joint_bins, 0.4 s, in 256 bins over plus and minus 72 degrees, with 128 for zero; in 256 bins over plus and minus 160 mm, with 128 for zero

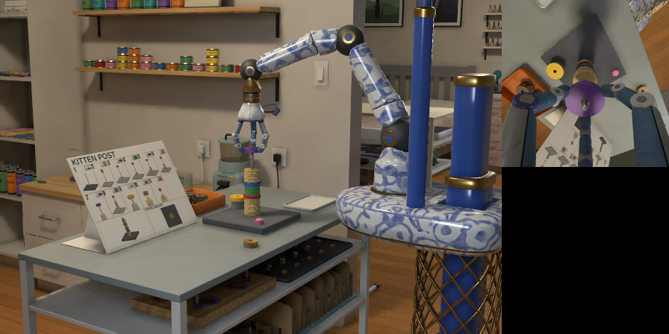R joints 9 26 32 92 -15 67 -90, 516 126 252, -1 0 -100, -45 89 0, 50, tips 0 -33 147, 29 16 146, -28 16 146. Torso joints 510. Base. Camera -749 2000 620, 55 -81 -19, -83 -56 0

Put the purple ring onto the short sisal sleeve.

128 129 128 130 127 126 128 63 128 128 128 128 128 128 128 128 128 128 128 128 128
